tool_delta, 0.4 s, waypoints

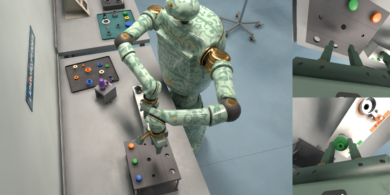R 7 1126 842, -9 100 2, 47 2 88, 35. L 41 1023 587, 1 100 0, -39 0 92, 40. Base. Camera 1254, 0 76 65, 100 0 0

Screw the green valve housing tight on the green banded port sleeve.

R501497501492501583488 L500500500
